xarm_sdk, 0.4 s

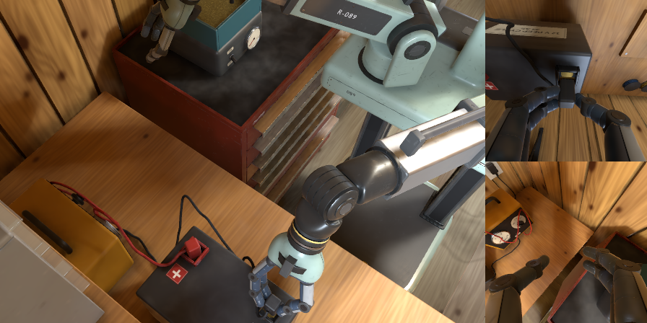R 435 -569 324, 40 -41 -82, -72 -69 0, 50, tips 0 -34 145, 12 33 147, -12 33 147. L 703 -61 249, 50 1 -87, -1 100 1, 18, tips 0 19 145, 12 -17 146, -12 -17 146. Camera 882 12 1030, -40 -31 -86, -60 80 0
right.set_servo_cartesian([435.3, -568.6, 323.9, -180.0, -34.9, -46.1])
right.set_gripper_position(338)
right.move_thumb(0.0, -33.9, 145.4)
right.move_index(11.5, 33.2, 147.0)
right.move_middle(-11.5, 33.3, 147.0)
left.set_servo_cartesian([703.3, -60.8, 248.6, 179.5, 29.7, -179.6])
left.set_gripper_position(124)
left.move_thumb(0.0, 18.6, 144.9)
left.move_index(11.5, -16.7, 146.1)
left.move_middle(-11.5, -17.0, 146.4)

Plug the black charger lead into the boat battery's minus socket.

right.set_gripper_position(339)
right.move_thumb(0.0, -34.5, 146.1)
right.move_index(11.5, 33.3, 147.0)
right.move_middle(-11.5, 33.4, 146.9)
left.set_servo_cartesian([704.4, -60.3, 238.0, 179.5, 29.7, -183.8])
left.set_gripper_position(24)
left.move_thumb(0.0, 1.6, 137.9)
left.move_index(11.5, -3.8, 141.3)
left.move_middle(-11.5, -4.0, 141.4)
